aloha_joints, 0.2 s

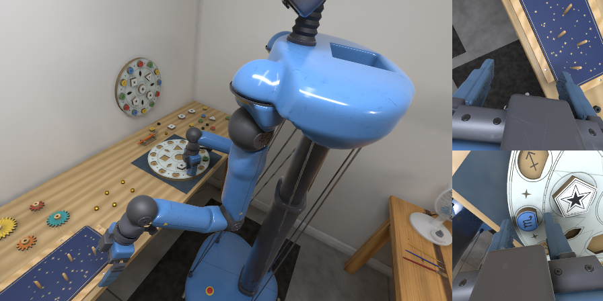R joints -20 -8 112 0 -104 -30, 365 -113 44, 0 0 -100, 77 -64 0, 46. L joints 44 -7 133 -1 -94 1, 356 487 187, 36 38 -85, 72 -70 0, 94. Torso joints 774. Base. Camera 27 706 880, 17 -78 -61, -94 -32 15
[0.767, -0.129, 2.315, -0.018, -1.635, 0.024, 1.00, -0.346, -0.141, 1.962, 0.000, -1.819, -0.527, 0.49, 0.774, 0.000, 0.000, 0.000]

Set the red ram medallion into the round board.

[0.766, -0.130, 2.316, -0.019, -1.635, 0.024, 1.00, -0.288, -0.134, 2.025, 0.000, -1.898, -0.550, 0.49, 0.774, 0.000, 0.000, 0.000]
